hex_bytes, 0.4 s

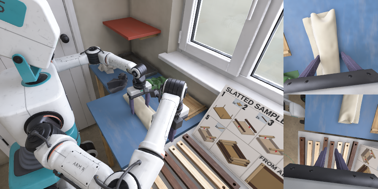R 96 553 383, 0 100 0, 85 0 53, 32. L -16 668 683, 0 100 0, -85 0 -52, 87. Base. Camera 1452, 0 63 77, 100 1 0

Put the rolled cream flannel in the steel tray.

800800800800800800BFD8017FE847800800800513800800800
